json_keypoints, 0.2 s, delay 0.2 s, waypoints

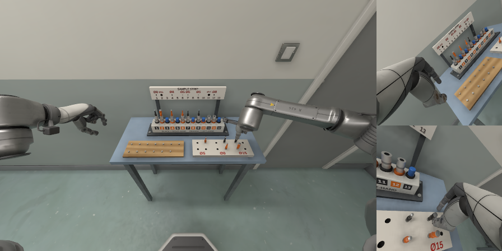R 605 -272 74, 2 -1 -100, 87 -49 2, 12, tips 15 31 134, 16 70 136, 7 47 80, -11 44 71. L 506 362 230, 20 -7 -98, -92 33 -21, 18, tips 15 -27 134, 17 -75 136, 7 -47 80, -11 -44 71. Base. Head 0 43. Camera 137 1 594, 72 0 -69, 0 -100 0
{"right": {"points": [603.4, -271.2, 194.2, 591.5, -264.6, 73.9, 619.1, -280.2, 74.5], "thumb": [15.3, 30.6, 134.2], "index": [16.4, 70.1, 135.7], "middle": [6.7, 47.0, 80.1], "ring": [-10.7, 43.7, 71.4]}, "left": {"points": [483.0, 369.8, 347.8, 489.0, 368.1, 226.5, 523.9, 355.8, 234.3], "thumb": [14.7, -26.8, 134.0], "index": [16.8, -74.5, 135.8], "middle": [6.9, -46.9, 79.8], "ring": [-10.6, -43.6, 71.0]}, "base": [0.0, 0.0, 0.000], "head": [0.000, 0.758]}

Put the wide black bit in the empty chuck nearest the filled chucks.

{"right": {"points": [603.5, -270.6, 153.8, 595.1, -265.9, 33.6, 616.0, -277.7, 34.1], "thumb": [16.3, 35.6, 134.2], "index": [17.4, 63.8, 135.7], "middle": [6.6, 47.0, 80.2], "ring": [-10.7, 43.7, 71.5]}, "left": {"points": [483.2, 369.5, 347.8, 489.0, 367.8, 226.5, 524.2, 355.4, 234.4], "thumb": [14.6, -26.5, 134.0], "index": [16.6, -74.2, 135.7], "middle": [6.3, -47.7, 79.3], "ring": [-10.6, -43.9, 70.8]}, "base": [0.0, 0.3, -0.001], "head": [-0.001, 0.756]}
